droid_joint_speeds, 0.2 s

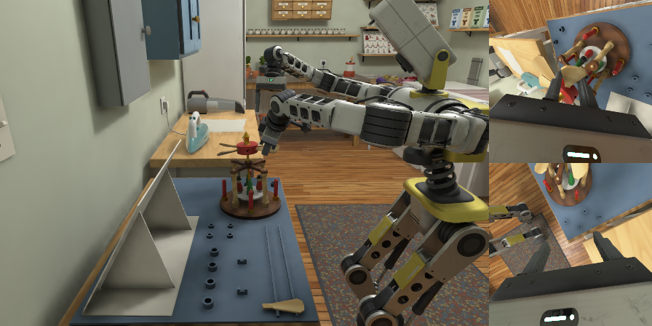R joints 97 54 -70 83 -75 101 -41, 492 -274 298, 9 33 -94, 97 -26 0, 83. L joints 102 29 -97 87 -66 54 -146, 518 -6 232, 16 -60 -79, 37 77 -52, 30. Torso joints 368. Base. Camera 601 1005 562, -1 -94 -35, -100 1 0

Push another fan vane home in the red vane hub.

[0.00, 0.00, 0.00, 0.00, 0.00, 0.00, 0.00, 0.25, 0.03, -0.12, -0.05, -0.10, -0.06, -0.02, 0.17, 0.81, 0.000, 0.000, 0.000, 0.00]
